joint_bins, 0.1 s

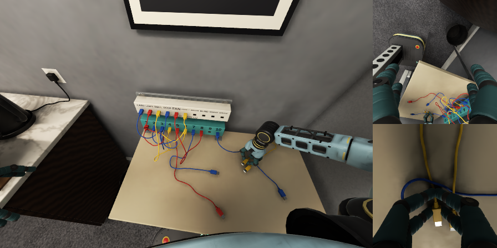R joints 50 74 -85 102 70 -60 -170, 384 -373 794, 0 -1 -100, -92 -40 0, 0, tips 19 -4 129, 19 5 129, -19 16 130, -19 -9 130. L joints 74 114 -79 120 109 -79 -167, 303 439 1021, 5 -26 -96, 99 16 1, 112, tips 19 66 131, 19 -66 131, -19 -66 131, -19 66 131. Torso joints 751. Base. Camera 127 -12 1446, 63 -11 -77, -17 -99 0

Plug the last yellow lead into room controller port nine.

129 129 128 130 128 127 128 0 128 128 128 128 128 128 128 128 128 128 128 128 128 128 128 128 128 128 128 255 128 128 128 128 128 128 128 128 128 128 128 128 128 128 128 128
